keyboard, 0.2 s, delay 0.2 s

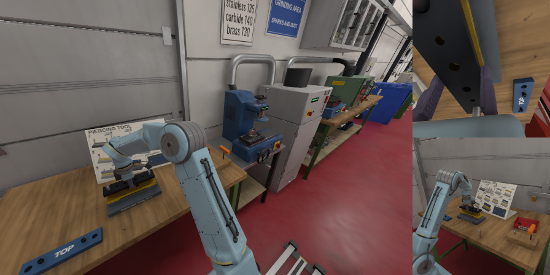R -338 481 443, -1 100 1, 55 1 -83, 54. Base. Camera 585, 0 48 88, 100 0 0

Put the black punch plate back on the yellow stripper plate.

> f3 z10
